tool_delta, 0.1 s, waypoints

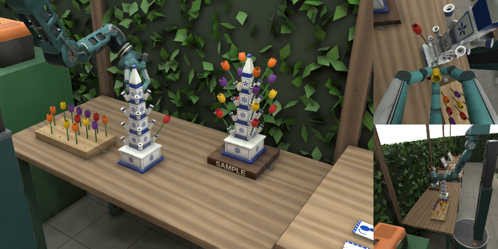R -198 601 1444, 12 87 -48, -98 2 -21, 18, tips 0 -17 152, 16 9 152, -15 8 152. Base. Camera 836, -1 45 89, 100 1 0

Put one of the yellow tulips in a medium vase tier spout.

R500499500500500500486t500508496i490493495m510493494 B500500500
